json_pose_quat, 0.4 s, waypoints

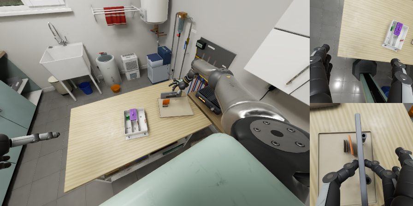R 630 -496 133, 26 44 -86, 92 -39 8, 5, tips 0 -12 144, 23 78 145, 0 10 146, -23 78 145. L 417 274 425, 37 -12 -92, -1 -99 12, 126, tips 0 76 145, 23 -74 147, 0 -74 147, -23 -74 147. Base. Head -28 50. Camera 124 -37 783, 56 -30 -77, -47 -88 0
{"right": {"position": [0.630, -0.496, 0.133], "rotation": [0.112, -0.797, -0.543, -0.241], "gripper": 0.005, "thumb": [0.000, -0.012, 0.144], "index": [0.023, 0.078, 0.145], "middle": [0.000, 0.010, 0.146], "ring": [-0.023, 0.078, 0.145]}, "left": {"position": [0.417, 0.274, 0.425], "rotation": [0.061, 0.980, 0.008, 0.188], "gripper": 0.126, "thumb": [0.000, 0.076, 0.145], "index": [0.023, -0.074, 0.147], "middle": [0.000, -0.074, 0.147], "ring": [-0.023, -0.074, 0.147]}, "base": [0.000, 0.000, 0.000], "head": [-0.494, 0.872]}

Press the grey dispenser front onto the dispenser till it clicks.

{"right": {"position": [0.611, -0.460, 0.222], "rotation": [0.115, -0.793, -0.547, -0.243], "gripper": 0.000, "thumb": [0.000, 0.014, 0.128], "middle": [0.000, -0.030, 0.117]}, "left": {"position": [0.416, 0.273, 0.425]}}
